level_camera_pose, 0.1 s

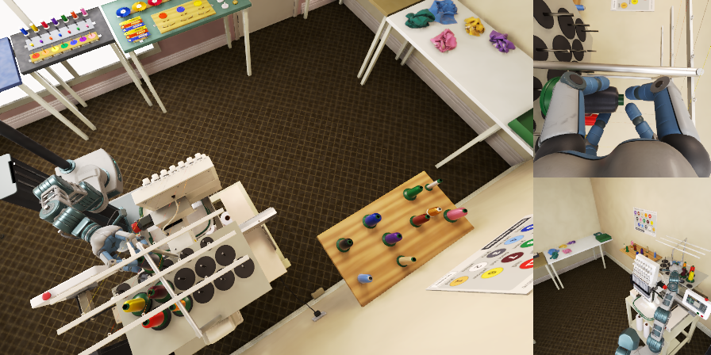R -395 851 70, 89 7 -44, -26 -73 -64, 43, tips 0 -41 157, 20 0 151, 0 21 151, -42 0 157. Base. Camera 1338, 1 93 38, 100 -1 0
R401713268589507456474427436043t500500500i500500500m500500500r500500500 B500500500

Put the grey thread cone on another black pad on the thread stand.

R404713264589505454472427438028t499513497r524505492
